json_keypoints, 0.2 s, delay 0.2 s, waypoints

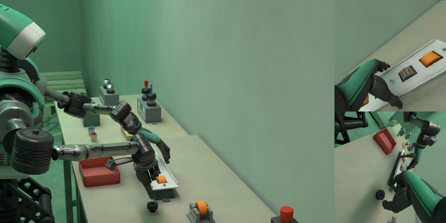R 430 -285 74, 29 0 -96, 2 100 1, 29, tips 15 17 125, 15 77 126, 6 43 74, -10 40 66, -21 39 60. L 502 -26 59, 1 -5 -100, -100 1 -1, 96, tips 15 12 123, 21 -106 124, 4 -106 125, -13 -107 122, -28 -104 102. Base. Camera 89 -1733 796, 25 92 -30, 96 -26 1
{"right": {"points": [395.7, -284.9, 188.8, 429.6, -308.9, 73.6, 430.5, -260.1, 74.1], "thumb": [14.8, 16.6, 124.6], "index": [15.4, 77.4, 125.8], "middle": [6.4, 43.4, 73.9], "ring": [-10.0, 40.3, 66.2], "little": [-21.2, 39.4, 59.6]}, "left": {"points": [501.1, -19.6, 179.0, 444.1, -25.3, 58.7, 560.1, -25.9, 59.7], "thumb": [15.0, 12.0, 123.1], "index": [21.1, -105.7, 124.2], "middle": [4.0, -106.2, 125.3], "ring": [-12.6, -106.9, 121.5], "little": [-28.1, -104.4, 102.2]}, "base": [0.0, 0.0, 0.000]}

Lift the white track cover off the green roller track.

{"right": {"points": [395.7, -284.9, 188.8, 429.6, -309.0, 73.6, 430.5, -260.1, 74.0], "thumb": [14.8, 16.5, 124.6], "index": [15.4, 77.5, 125.7], "middle": [6.5, 43.6, 73.6], "ring": [-10.2, 40.5, 65.3], "little": [-21.5, 39.4, 58.9]}, "left": {"points": [501.3, -19.6, 172.6, 444.3, -24.7, 52.3, 560.3, -26.9, 53.3], "thumb": [15.0, 9.5, 123.6], "index": [21.1, -103.1, 124.7], "middle": [4.0, -103.2, 125.3], "ring": [-12.6, -103.9, 121.5], "little": [-28.1, -102.4, 103.2]}, "base": [-0.2, -0.5, 0.000]}
